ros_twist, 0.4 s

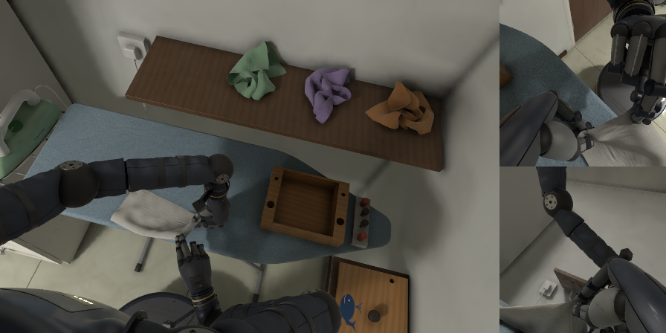R 326 -78 958, 80 54 -24, 20 13 97, 0, tips 13 36 125, 18 49 125, 7 50 127, -10 43 56, -22 41 51. L 402 -102 909, -15 62 -77, 32 77 55, 0, tips 15 -38 125, 26 -47 125, 8 -48 126, -10 -42 56, -22 -42 51. Base. Camera 120 -253 1833, 47 5 -88, 22 -97 7

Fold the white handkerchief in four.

right_twist: {linear: {x: -0.017, y: 0.031, z: 0.023}, angular: {x: -0.29, y: 0.13, z: 0.00}}
right_gripper: {position: 0.000}
right_thumb: {thumb_x: 0.000, thumb_y: 0.000, thumb_z: 0.000}
right_index: {index_x: 0.000, index_y: 0.000, index_z: 0.000}
right_middle: {middle_x: 0.000, middle_y: 0.000, middle_z: 0.000}
right_ring: {ring_x: 0.000, ring_y: 0.000, ring_z: 0.000}
right_little: {little_x: 0.000, little_y: 0.000, little_z: 0.000}
left_twist: {linear: {x: -0.001, y: 0.035, z: 0.053}, angular: {x: -0.22, y: 0.01, z: 0.07}}
left_gripper: {position: 0.000}
left_thumb: {thumb_x: 0.000, thumb_y: 0.000, thumb_z: 0.000}
left_index: {index_x: 0.000, index_y: 0.000, index_z: 0.000}
left_middle: {middle_x: 0.000, middle_y: 0.000, middle_z: 0.000}
left_ring: {ring_x: 0.000, ring_y: 0.000, ring_z: 0.000}
left_little: {little_x: 0.000, little_y: 0.000, little_z: 0.000}
cmd_vel: {linear: {x: 0.000, y: 0.000}, angular: {z: 0.000}}
